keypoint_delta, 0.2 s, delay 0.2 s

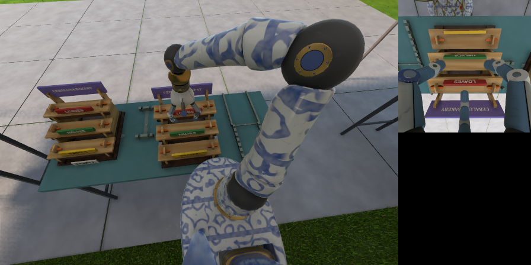R -63 497 403, 0 100 1, -92 -1 39, 80, tips 0 -48 146, 42 24 147, -41 24 147. Base. Head -7 60. Camera 847, 0 85 53, 100 1 0

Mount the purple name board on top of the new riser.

done
